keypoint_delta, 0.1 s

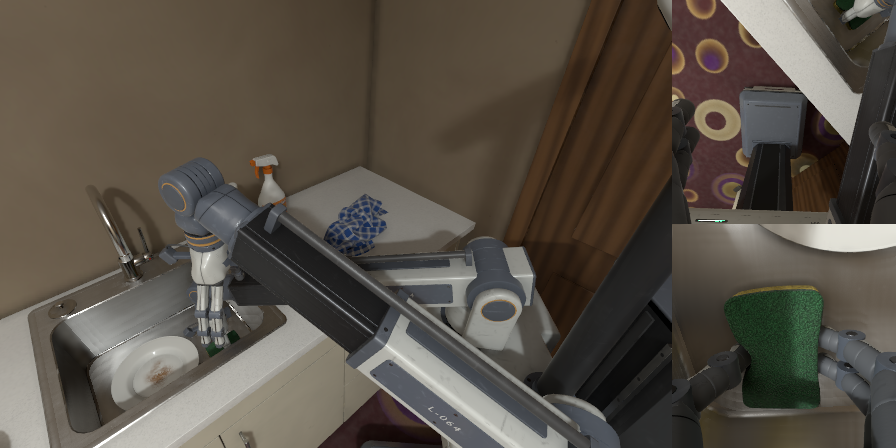R -344 897 607, 0 100 0, -63 0 77, 43, tips 0 -31 146, 12 29 147, -12 30 147. L -201 484 412, 0 100 0, 7 0 100, 126, tips 0 75 145, 12 -74 147, -12 -74 147. Camera 1675, 0 60 80, 100 1 0

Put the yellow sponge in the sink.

R501507500489499512509499488t500505499i500496499m500496499 L500500500500500500500500500
